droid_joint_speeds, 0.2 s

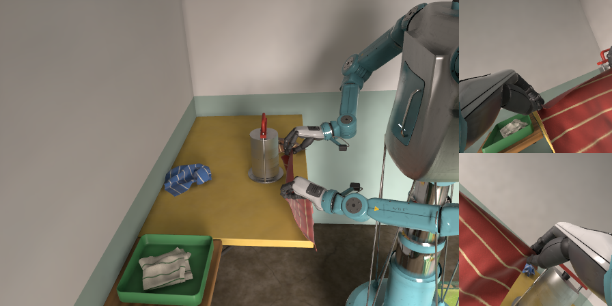R joints 41 40 -97 106 132 69 -70, 452 -126 194, 66 10 -74, 74 11 67, 0, tips 14 38 125, 23 49 125, 4 47 125. L joints -4 28 -25 98 -19 4 64, 450 136 196, 53 -55 -64, -74 7 -67, 0, tips 11 -43 124, 21 -47 124, 4 -51 126. Torso joints 471. Base. Camera 449 1076 865, 15 -86 -48, -99 -13 -8

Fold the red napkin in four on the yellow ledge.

[-0.01, -0.18, 0.04, -0.50, -0.07, -0.23, 0.24, 1.00, 0.000, 0.000, 0.000, 0.000, 0.000, 0.000, 0.000, 0.000, 0.000, 0.25, -0.19, -0.03, -0.56, -0.01, 0.29, -0.06, 1.00, 0.000, 0.000, 0.000, 0.000, 0.000, 0.000, 0.000, 0.000, 0.000, 0.000, 0.000, 0.000, 0.00]
